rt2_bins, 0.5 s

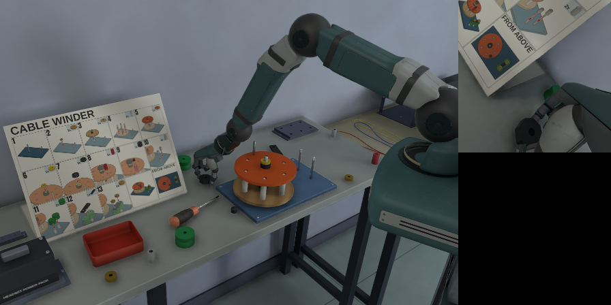R 682 -65 17, 0 0 -100, 99 -13 0, 22, tips 15 20 124, 15 71 125, 7 43 71. Base. Camera 41 937 787, 42 -76 -49, -86 -50 3

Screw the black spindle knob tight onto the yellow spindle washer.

0 128 128 135 128 128 128 235 129 129 128 128 128 128 128 128 125 128 128 128
